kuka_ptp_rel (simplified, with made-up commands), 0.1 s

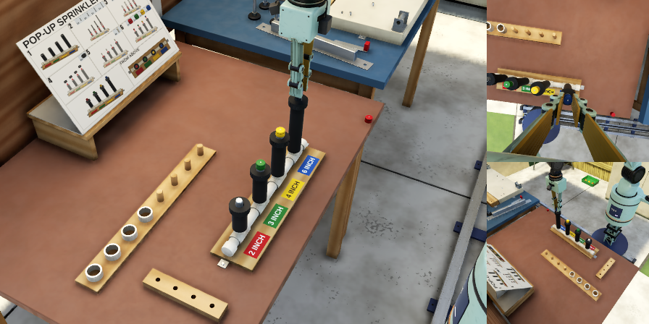R joints 22 29 112 0 39 -22, 669 -255 274, 0 0 -100, 0 -100 0, 21. Torso joints 165. Camera 251 834 1109, 34 -64 -69, -88 -47 0

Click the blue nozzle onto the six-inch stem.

PTP_REL {A1 0.01, A2 0.01, A3 0.19, A4 0.00, A5 -0.20, A6 0.00}
GRIP(12.2)
